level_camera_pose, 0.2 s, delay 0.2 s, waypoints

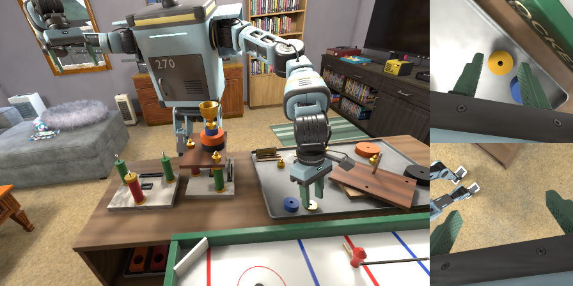R -518 100 800, 19 97 -18, -66 -1 -75, 110. L 233 460 414, 11 98 -17, -85 0 -52, 46. Base. Camera 1301, -5 52 85, 100 10 0
R371525450519597482434499425110 L558615353511598483415500448046 B500500500

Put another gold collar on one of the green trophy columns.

R371525450518597482433499425110 L558617353510598482414500449046
